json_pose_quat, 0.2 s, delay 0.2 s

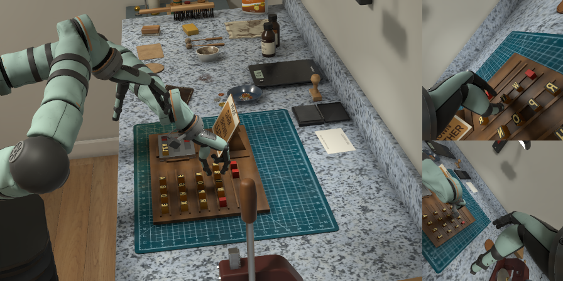R 420 -208 326, 0 0 -100, 100 0 0, 81, tips 13 -10 103, 18 89 104, 3 90 105. L 601 -60 60, -1 1 -100, -98 17 1, 10, tips 12 -23 104, 12 -55 105, 6 -36 62. Base. Camera 260 -1457 952, 20 85 -49, 96 -27 -6
{"right": {"position": [0.420, -0.208, 0.326], "rotation": [0.000, -0.707, -0.708, 0.000], "gripper": 0.081, "thumb": [0.013, -0.010, 0.103], "index": [0.018, 0.089, 0.104], "middle": [0.003, 0.090, 0.105]}, "left": {"position": [0.601, -0.060, 0.060], "rotation": [0.002, 0.643, -0.766, -0.007], "gripper": 0.010, "thumb": [0.012, -0.023, 0.104], "index": [0.012, -0.055, 0.105], "middle": [0.006, -0.036, 0.062]}, "base": [0.000, 0.000, 0.000]}

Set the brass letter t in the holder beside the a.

{"right": {"position": [0.419, -0.207, 0.326]}, "left": {"position": [0.605, -0.067, 0.058], "rotation": [0.000, 0.643, -0.766, -0.002], "gripper": 0.011, "thumb": [0.013, -0.023, 0.104], "middle": [0.006, -0.037, 0.062]}}
